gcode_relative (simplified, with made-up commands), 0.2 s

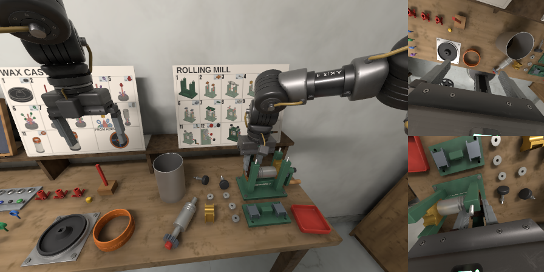R 533 -218 120, 0 0 -100, 0 100 0, 30. L 486 227 293, 0 0 -100, 0 -100 0, 110. Base. Camera 140 -9 498, 85 -8 -52, -10 -100 0

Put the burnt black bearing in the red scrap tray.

T1 G91 G1 X0.5 Y0.2 Z0.1 A0.0 B0.1 C0.0 S0.0
